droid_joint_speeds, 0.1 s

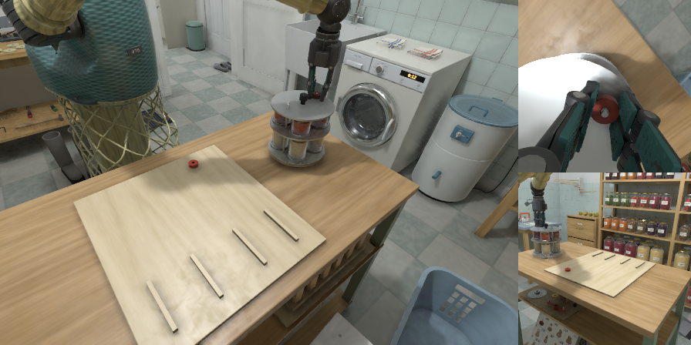R joints 118 -2 50 65 136 71 125, 868 153 201, 0 1 -100, 97 23 1, 25. Torso joints 631. Base. Camera 1171 -624 565, -41 64 -65, 82 57 3

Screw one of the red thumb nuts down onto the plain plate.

[0.06, -0.06, -0.15, -0.02, 0.21, -0.05, 0.96, 0.82, 0.000, 0.000, 0.000, 0.00]
